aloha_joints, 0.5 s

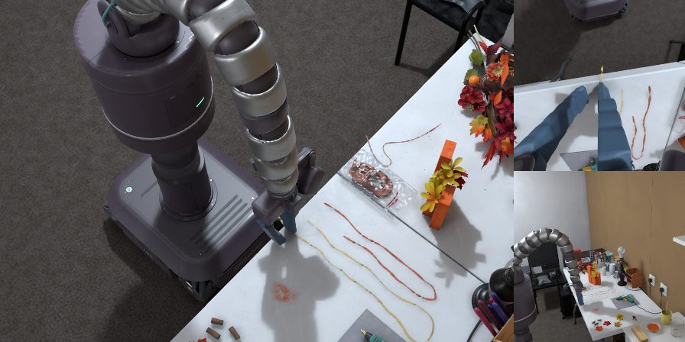R joints 6 19 2 28 -11 2 2, 505 -51 21, 9 0 -100, 0 100 0, 25. Torso joints 237. Camera 958 -532 1472, -37 33 -87, 73 68 -5
[0.097, 0.329, 0.032, 0.491, -0.199, 0.035, 0.043, 0.21, 0.237]

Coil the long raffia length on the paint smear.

[0.071, 0.331, 0.012, 0.512, -0.179, 0.025, 0.084, 0.21, 0.237]
